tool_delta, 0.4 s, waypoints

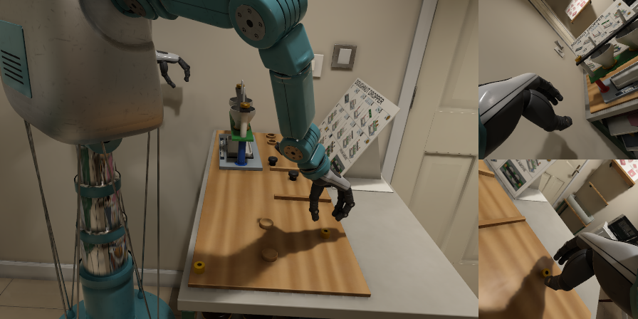R 235 462 751, 0 100 0, 96 0 29, 39, tips 15 20 125, 21 74 125, 4 73 125. L -204 320 1404, 39 91 16, -85 42 -33, 39, tips 15 -20 125, 21 -73 126, 4 -74 125. Base. Camera 532, 3 41 91, 100 -7 0

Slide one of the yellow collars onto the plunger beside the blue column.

R497504543499500501499t500500500i500500500m500500500 L500500500500500500501t500500500i500500499m500500500 B500500500
